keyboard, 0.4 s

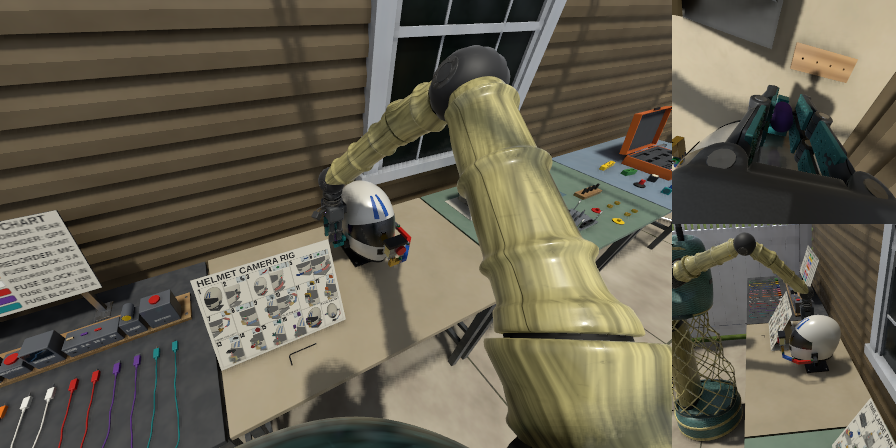R -12 669 739, 1 100 1, -43 -1 91, 25. Base. Head -15 40. Camera 1685, 0 64 77, 100 0 0

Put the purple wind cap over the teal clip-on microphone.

> f4 x25
